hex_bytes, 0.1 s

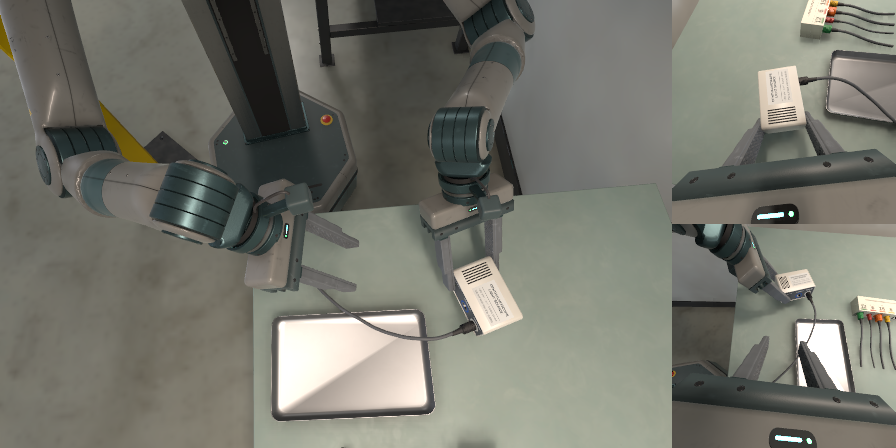R -13 583 153, 57 82 -4, -8 0 -100, 55. L 194 683 161, 20 83 -52, -93 0 -36, 70. Camera 751, -5 94 35, 100 5 0

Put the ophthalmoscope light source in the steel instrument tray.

80080080080080080091F7C088376E7927FF894895
